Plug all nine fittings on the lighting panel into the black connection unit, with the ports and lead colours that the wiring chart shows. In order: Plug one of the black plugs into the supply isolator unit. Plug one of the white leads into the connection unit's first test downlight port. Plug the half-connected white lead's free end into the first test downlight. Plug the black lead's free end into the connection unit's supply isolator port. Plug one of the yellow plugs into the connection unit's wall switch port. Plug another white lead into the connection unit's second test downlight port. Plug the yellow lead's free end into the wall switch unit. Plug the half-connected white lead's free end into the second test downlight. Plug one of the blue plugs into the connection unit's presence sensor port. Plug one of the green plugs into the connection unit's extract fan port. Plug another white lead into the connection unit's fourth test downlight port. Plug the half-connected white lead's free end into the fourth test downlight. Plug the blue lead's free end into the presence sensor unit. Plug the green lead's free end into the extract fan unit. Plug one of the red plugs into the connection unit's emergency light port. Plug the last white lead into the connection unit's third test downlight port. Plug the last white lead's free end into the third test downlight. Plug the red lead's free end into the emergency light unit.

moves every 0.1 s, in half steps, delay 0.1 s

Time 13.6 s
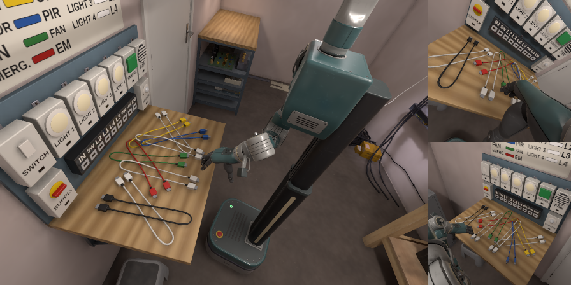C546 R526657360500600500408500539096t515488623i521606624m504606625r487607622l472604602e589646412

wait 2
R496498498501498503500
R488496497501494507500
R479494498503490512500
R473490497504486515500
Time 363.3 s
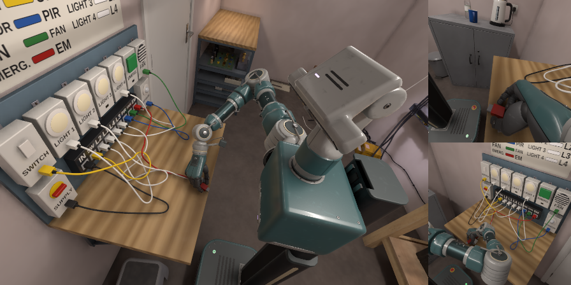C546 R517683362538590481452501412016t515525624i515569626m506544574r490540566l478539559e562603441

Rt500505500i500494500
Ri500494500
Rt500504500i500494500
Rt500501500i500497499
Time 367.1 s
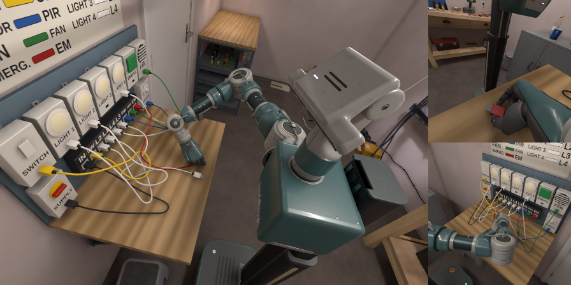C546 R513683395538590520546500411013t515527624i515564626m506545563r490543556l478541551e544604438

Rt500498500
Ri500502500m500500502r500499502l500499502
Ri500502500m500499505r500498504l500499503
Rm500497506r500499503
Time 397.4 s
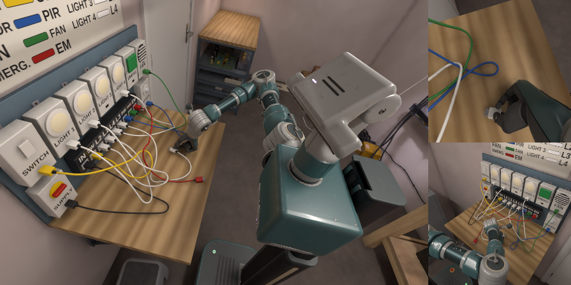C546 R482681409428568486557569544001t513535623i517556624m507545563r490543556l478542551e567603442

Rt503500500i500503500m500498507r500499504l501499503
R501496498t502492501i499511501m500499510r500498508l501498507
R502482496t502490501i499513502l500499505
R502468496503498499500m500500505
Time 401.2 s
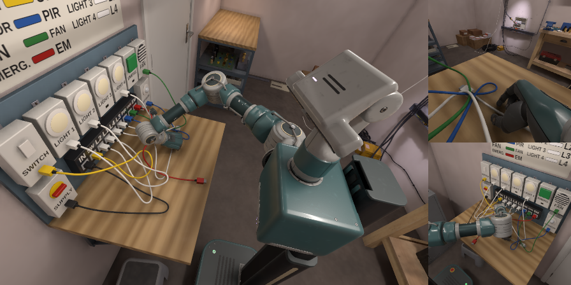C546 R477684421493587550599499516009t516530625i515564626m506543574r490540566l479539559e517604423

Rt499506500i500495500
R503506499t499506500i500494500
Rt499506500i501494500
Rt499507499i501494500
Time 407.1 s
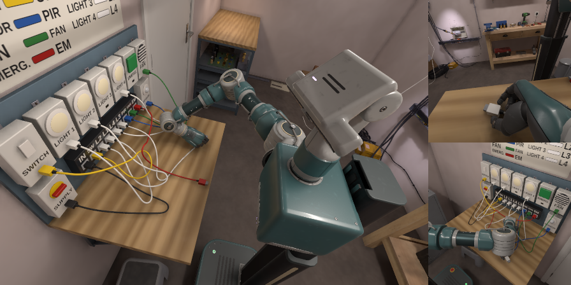C546 R512683432536575556585499447015t515526624i515569625m506543574r490540566l479539560e535605435

R502486496i500495500
R500468496t500504500i500495500
R495438491502492501500t500501500
R488416482500480500500t501510498i502489497m500500499r500500499l500500499e506460501
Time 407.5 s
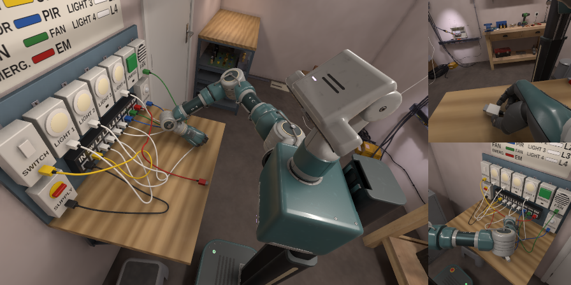C546 R511679432536575556585499447011t515528624i515564626m506543574r490540566l479539560e537602435

R477400468500462500500t503521493i504479492m500500497r500500497l500500498e487434490
R467396455501446498500t504530488i506471487l501500497e471410476
R457398449503438499500i505473487m500500497r500500497e459400463
R455406448503436499500t503530488i505471487m500500497r500500497l501501497e463406455
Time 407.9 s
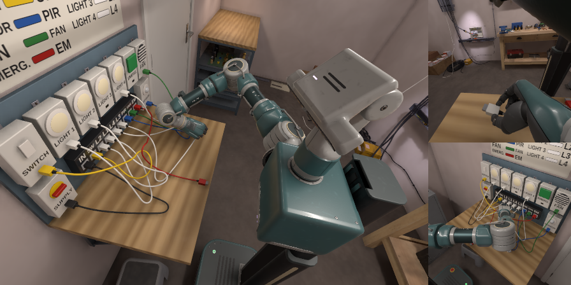C546 R505659425517575564597499475008t515530624i515562625m506543571r490540563l479539557e532585431

R452416451501434498500m500500497e471418457
R450424450501434498500m500500497r500500497l500500498e478432460
R444432449500434500500m500500497r500500497l500500498e483446464
R441438450500434500500e488454468
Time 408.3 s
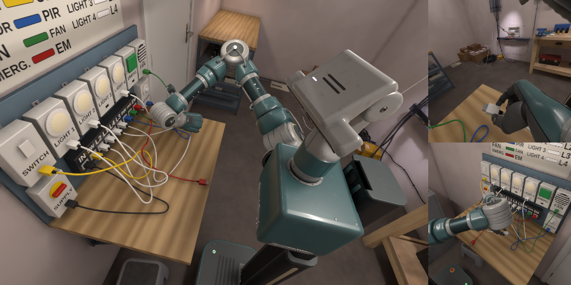C546 R493642415486575565598499522007t514531624i516562625m506544568r490540560l479539554e527570423

R436444452500434500500t504530488m500500497r500501497l500501498
R432448455500434500500
R425452457500434500500
R419458460500434500500t505530488m500501498r500501499l500501499
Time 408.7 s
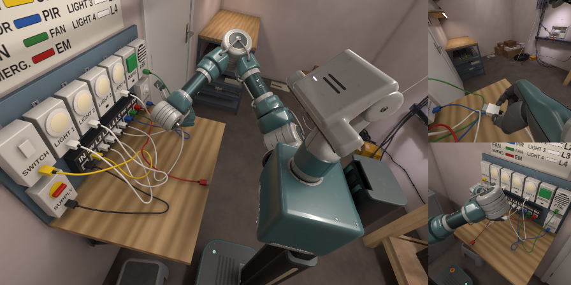C546 R478631406459576551577499564007t514531624i516562625m507544565r490541557l479540552e526563418

R406466466500434500500
R394474473499436502500e507490499
R385486485499442502500r499501499l500501499
R382498497501450503500e490524509
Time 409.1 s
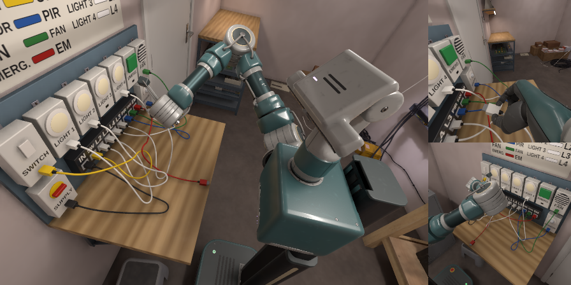C546 R457625399441576527541499591008t515531624i516562625m507545563r490542557l478541551e526561416

R388506506501464503500e478540510
R403508512501478503500e473546508
R430504511498490504500e473544506
R455502509
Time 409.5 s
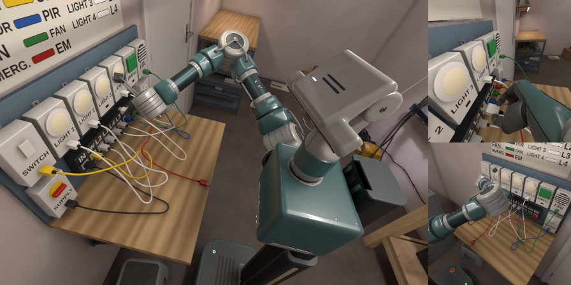C546 R434626400436576513519499598008t515531624i516562625m507545563r490542556l478542551e521569417

R481500505499500502500
R496500500
R501498498
hold
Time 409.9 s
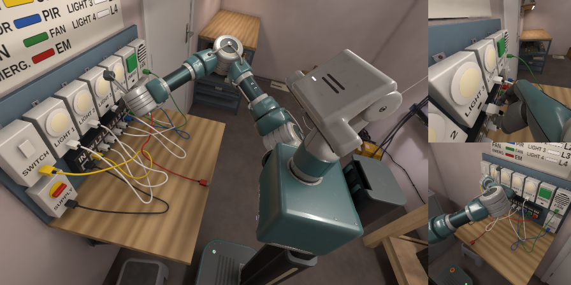C546 R430626401435575512518500598008t515531624i516562625m507545563r490542556l478542551e520570417

Rt506530488r500501500
hold
hold
hold
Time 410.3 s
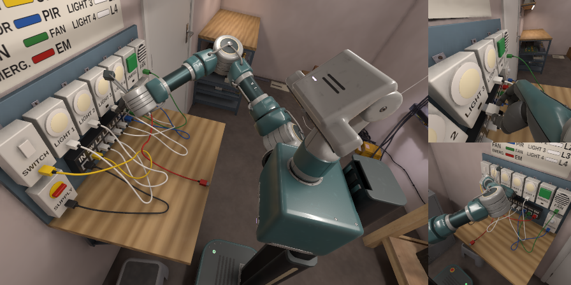C546 R430626401435575512518500598008t516530624i516562625m507545563r490543556l478542551e520570417

R501498498499500497500
R501498498499500493500t504528489i504473488
R498496499498500490500t504527489i504474489
R496494498498500488500t504526490i504475490
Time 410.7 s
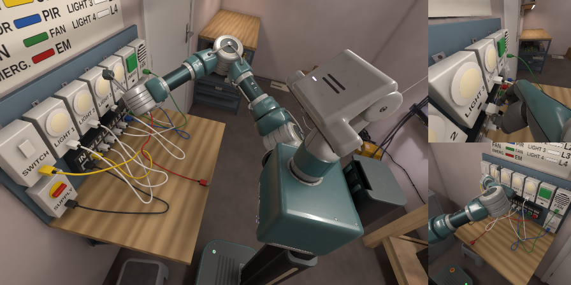C546 R430626401438577512518500598008t516530624i516562625m507545563r490543556l478542551e519570417

R496494500498500488500t504525490i505476490
R496496498497502486500t503525491
R498496499498502488500
R498496499500500491500t502524491
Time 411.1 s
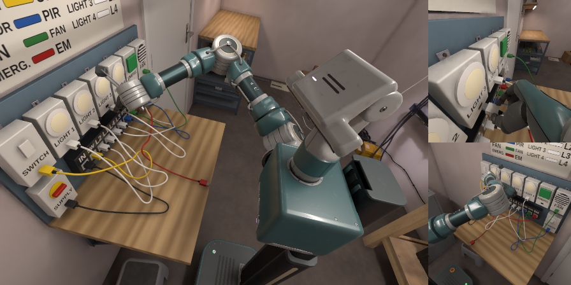C546 R429626401445583511519500598008t516531624i520562626m507545563r490543556l478542551e518569415

Rt504523491
R501498498
Rt507523492
hold
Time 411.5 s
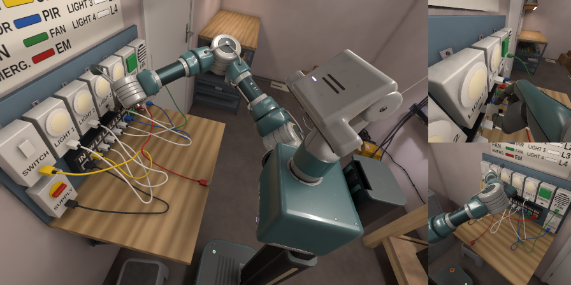C546 R429626402447584510519500598007t514531624i521562626m507545563r490543556l478542551e517569414

hold
hold
hold
Rt507524491
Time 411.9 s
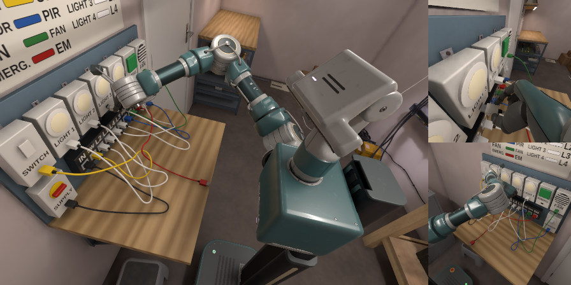C546 R429626402447584510519500598008t516531624i521562626m507545563r490543556l478542551e517569414

hold
hold
hold
hold
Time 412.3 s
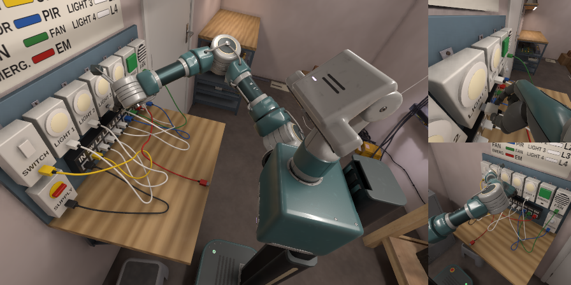C546 R429626402447584510519500598008t518530624i521562626m507545563r490543556l478542551e517569414

R502498496498502499500
R502498496498506499500
R502498496497508497500
R502498494497510497500
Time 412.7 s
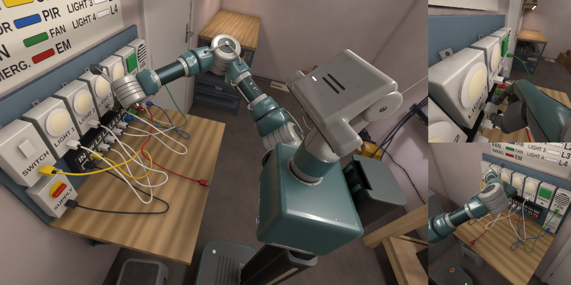C546 R429626402448585511521501598008t519530624i521562626m507545563r490543556l478542551e516569414

R504496495496510498500
R504496495494510498500t505524491
R503496497494510498500
R502498496497510497500
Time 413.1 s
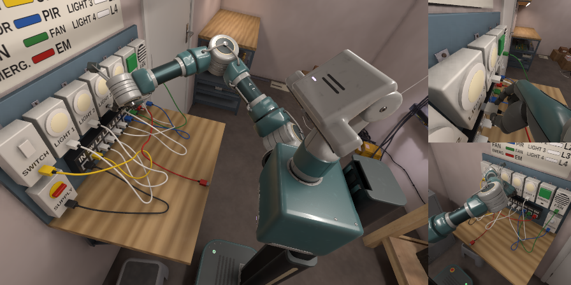C546 R429625401451586511528504596008t519530624i521562626m507545563r490543556l478542551e515569412

R502498496497508497500
R502498494496506498500
hold
R503498497500502500500
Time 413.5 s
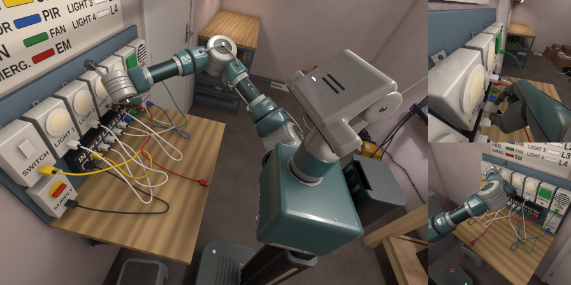C546 R429625401453587512533505594008t521530624i521562626m507545563r490543556l478542551e514569411

hold
R501498498
hold
hold
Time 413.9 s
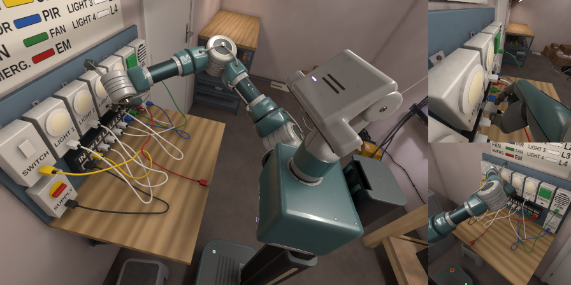C546 R429625401453587512534505594008t521530624i521562626m507545563r490543556l478542551e514569411

hold
hold
hold
hold
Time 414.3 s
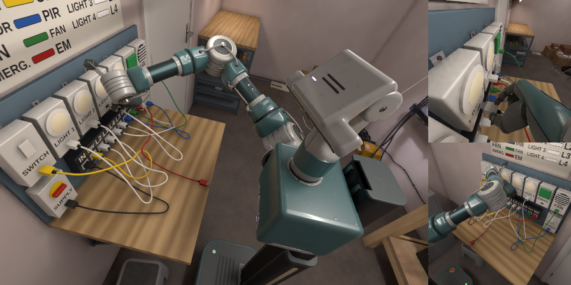C546 R429625401453587512534505594008t521530624i521562626m507545563r490543556l478542551e514569411

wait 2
R502498496503498499500
R502498496503494499500
R503498497505490498500
R504498500506490496500
R503500497506490496500
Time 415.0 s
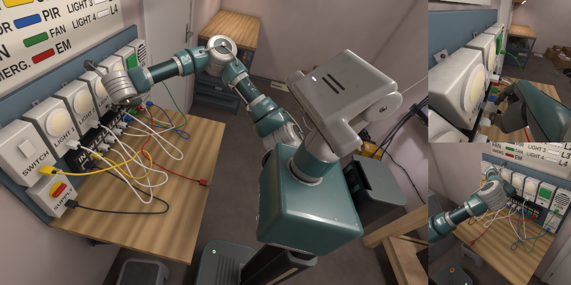C546 R429625401453588512529502596008t521530624i521562626m507545563r490543556l478542551e514569411

R502500496506490496500
R503500497508488497500
R503498499507488499500
R503498497505490498500
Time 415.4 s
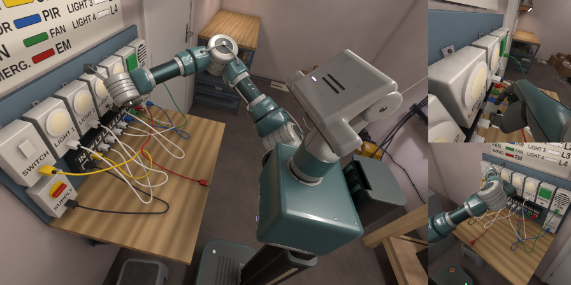C546 R430625401455588513522497598008t521530624i521562626m507545563r490543556l478542551e515568412

R503498497503494497500
R502498496503496499500
hold
hold
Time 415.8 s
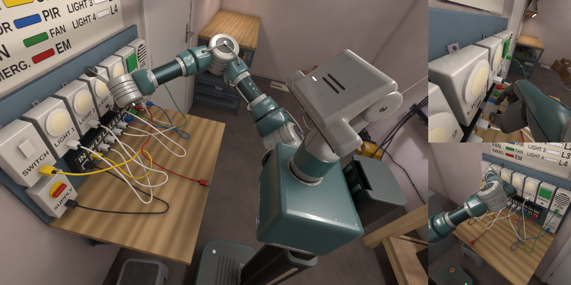C546 R430625401455588513517495598008t521530624i521562626m507545563r490543556l478542551e516568412

hold
hold
hold
hold
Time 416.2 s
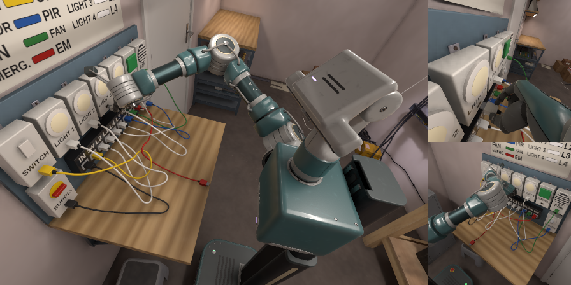C546 R430625401455588513517495598008t521530624i521562626m507545563r490543556l478542551e516568412

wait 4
R498500499
R496500500501500498500
R494500499
R494498499
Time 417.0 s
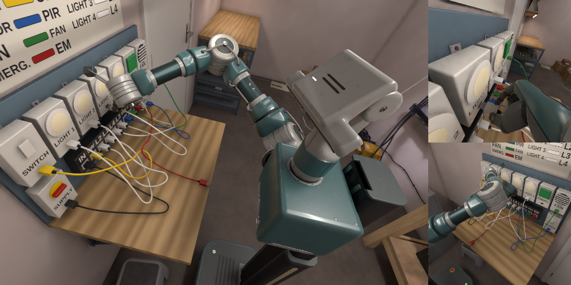C546 R428625401456589513518494598008t521530624i521562626m507545563r490543556l478542551e515568412

R492498499
R492498499
R494498499
R496500498
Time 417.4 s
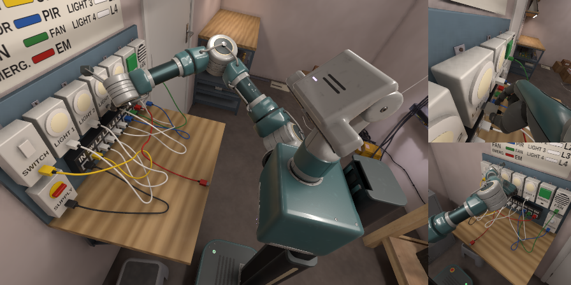C546 R427625402456589513517494598008t520530624i521562626m507545563r490543556l478542551e514569411

hold
hold
hold
Rt506524491
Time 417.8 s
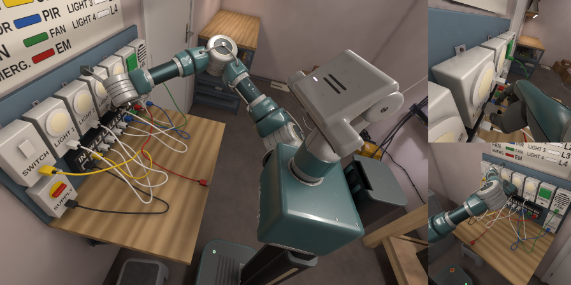C546 R427625402456589513517494598008t520530624i521562626m507545563r490543556l478542551e514569411

R499500497499500502500t506527489i500473488
R499500497501500507500t506535483i501466482
R503500499503500514500t506537482i504466482
R506500502503500519500i507469485
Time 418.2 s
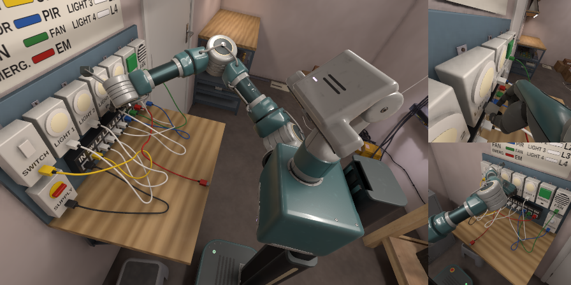C546 R426625401452587513517494598008t520530624i516561625m507545563r490543556l478542551e514569412

R506500502504500521500t505537482
R504500502505500519500
R502500501503500519500i507469484
R496500498501502513500t505537482
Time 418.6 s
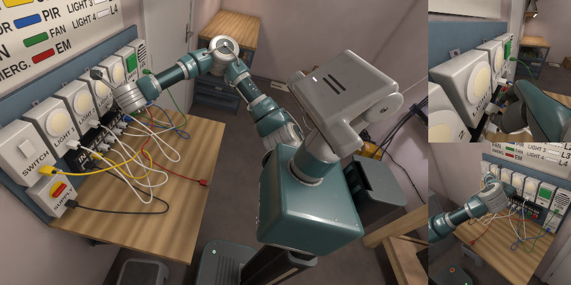C546 R426626401441579515517494598008t520530624i515561625m507545563r490543556l478542551e516570414

R493500497
R485498494
R481498489
R477498488
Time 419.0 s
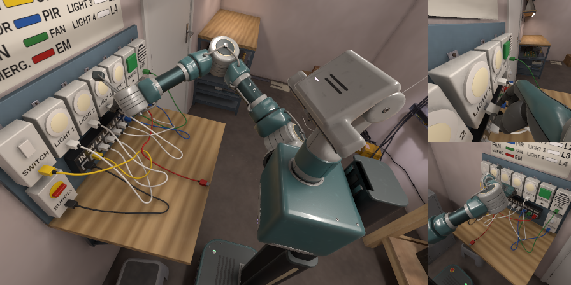C546 R426626401439578516518494598008t519531624i515562625m507545563r490543556l478542551e515570413

R475500487t505536483i507467484
R473500486t501535484i507465482
R471502485
R474504484
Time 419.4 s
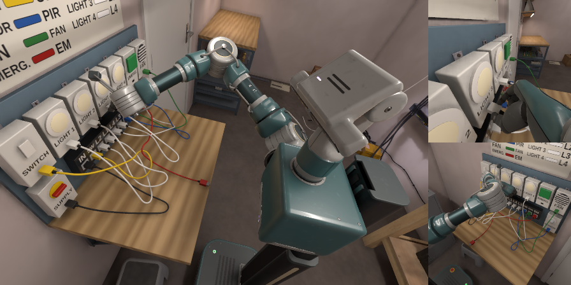C546 R423625400439578517519494598007t517533623i515565626m507545563r490543556l478542551e512571410

R482504486
R490502493
R499502502
R505502509e519496517
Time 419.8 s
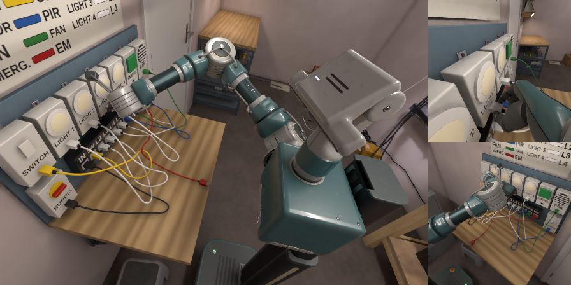C546 R423625400439578517519494598005t515537623i514568626m507545563r490543556l478542551e513571411

R510502511
R509500508
hold
R506498502
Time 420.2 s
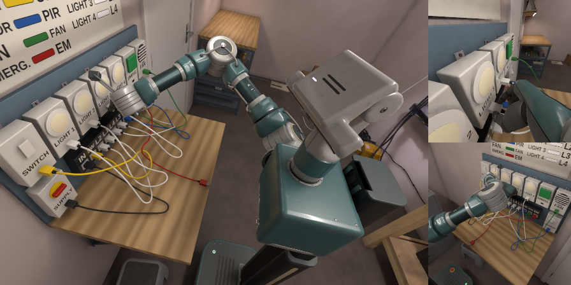C546 R423626401439577515518494598006t516535623i515566626m507545563r490543556l478542551e515570412

hold
Rt503525489i505469487
R503498497t501511497i501488497
R500498496t500501500i500501500
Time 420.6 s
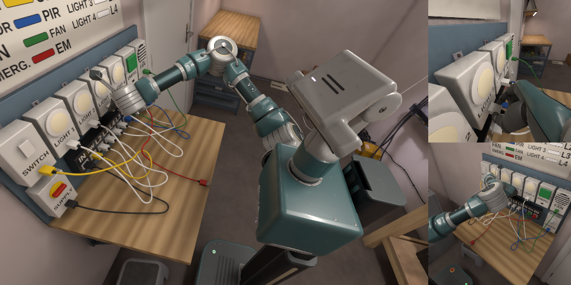C546 R424625401438577515517495598007t515533623i516565626m507545563r490543556l478542551e515570413

Rt500500499i500502500
R502500496t500500499i500503500
R502500496t500499500i500502500
Rt500498500i500503500
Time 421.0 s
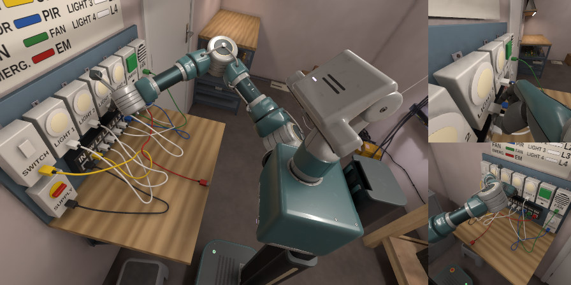C546 R424626401439577515518495598011t515531623i515569626m507545563r490543556l478542551e515570413

Ri500502500
Ri500500499m500500501
Rt500497501i500498500m500499505r500500503l500499501
Ri500498500m500500506r500498506l501498505
R502498496t500497501i500498500m500500506r500496505l500498504
Rm500500506r500498505l501498506
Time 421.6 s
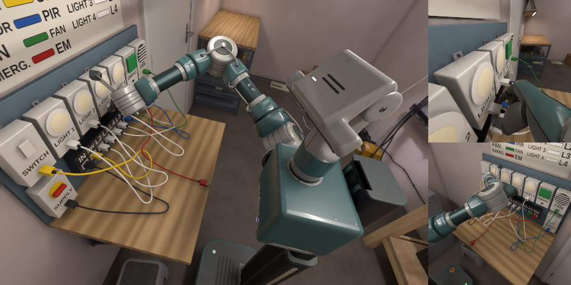C546 R424626401439577515518495598014t515527624i515569626m507544568r490542560l478540553e515570412

Rm500499504r500499503
R502498496m500500502
Rm500500501r500500502
hold
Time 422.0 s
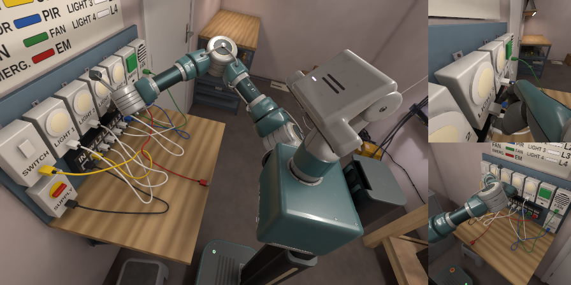C546 R424626401439577515518495598015t515527624i515569626m507543572r490540565l479539558e515570412

R504498495i499498499
R509500495498500504500
R515500496497500507500
R521500496495502511500i500498500
R524500495497502512500
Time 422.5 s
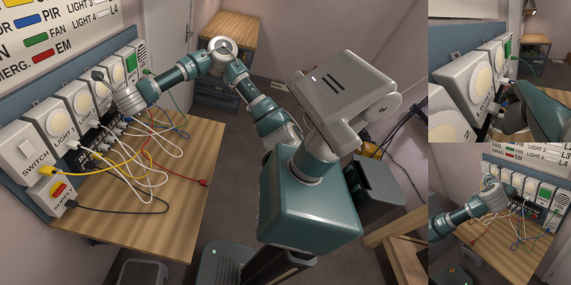C546 R425626401436576514518497598014t515527624i515568625m507543573r490540565l479539558e517570414

R519502495498502510500i500499500
R512502497499500506500i500501500l500500501
R506502496498500504500i500501500m499500501
R503500497r500500501
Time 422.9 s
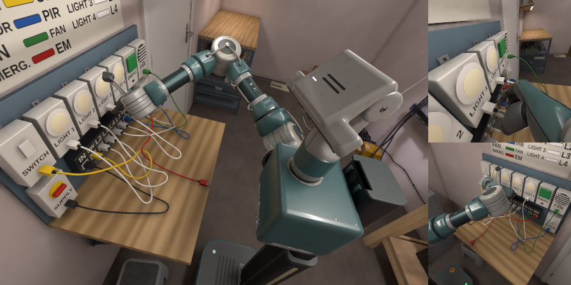C546 R428626400432572514519499598014t515527624i515567625m507543573r490540565l479539559e518571416

hold
Rm500500501
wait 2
R503498499
hold
R503500499
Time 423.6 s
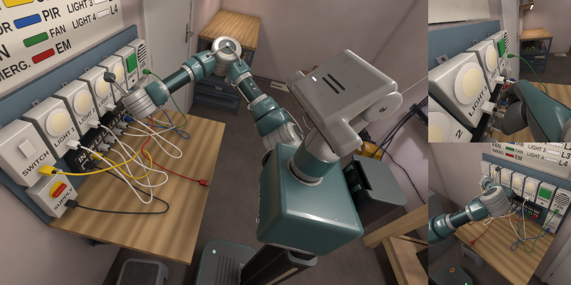C546 R428626400431571513519500598014t515527624i515568625m506543574r490540566l478539559e519571417

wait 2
Rt500502500i500498500
Rt500505500i500496500
Ri500495500
Rt500505500i500495500
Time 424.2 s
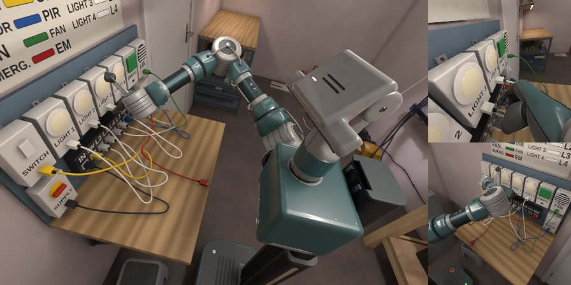C546 R428626400431571513519500598009t515530624i515565625m506543574r490540566l478539559e519571417

Rt500504500i500495500
Rt500504500i501495500
Rt500504500i501495500
Rt500504500i501495500
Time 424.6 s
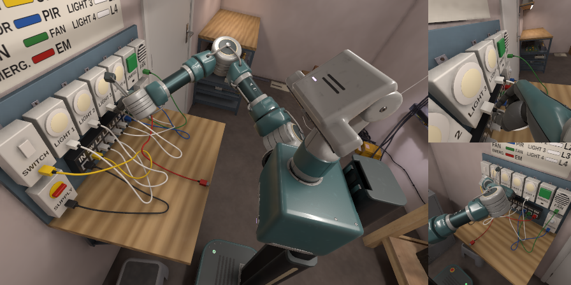C546 R428626400431571513519500598001t515535624i516559626m506543574r490540566l478539559e519571417

Rt500504500i500495500
Rt500504500i500495500
Rt500501500i500499500
Rt501509497i502491497m500500499r500500499
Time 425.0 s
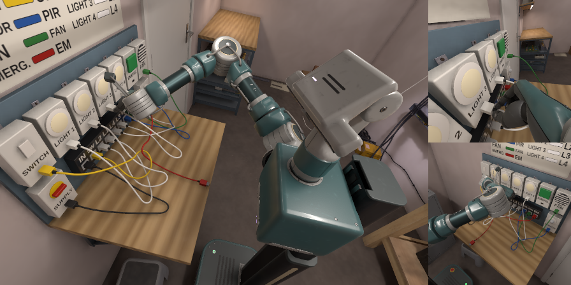C546 R429626400431571514519500598000t515537625i516556626m506543574r490540566l478539559e519571417

Ri502490497m500500497r500500498l501501498
Rr500500497
Rm500500497
Rm500500498r500501498l500500498
hold
R501494498
R500492500
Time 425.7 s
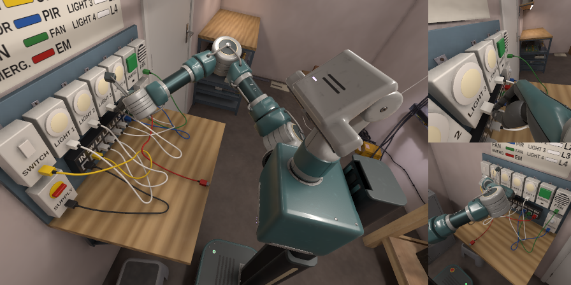C546 R429626401431571514519500598000t516538624i517554626m506543570r490541562l479540556e519571417

R496492498
R491496496
R486498492
R482498492
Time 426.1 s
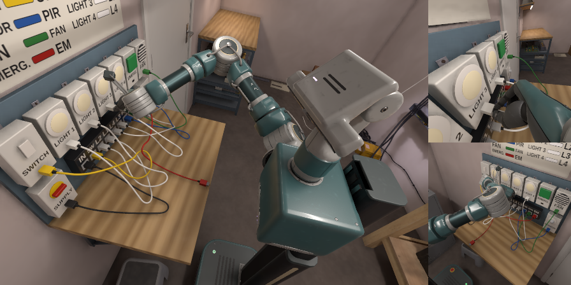C546 R428625401432572514519500598000t515538624i517554626m506543570r490541562l479540556e519571416

R478498490
R474496489m500500499r500500499
R474498489
R474500491t500504499
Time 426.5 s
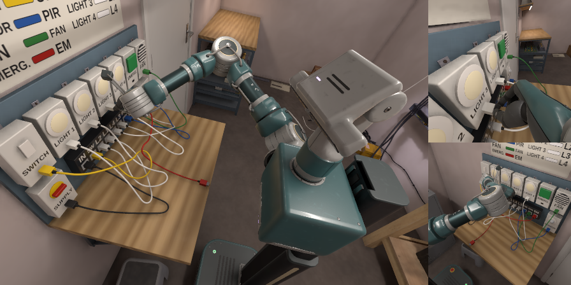C546 R428625400433572514521500598000t516543623i516557627m506543570r490541562l479540556e517571415

R473502493
R475504493
R480504496
R487504499
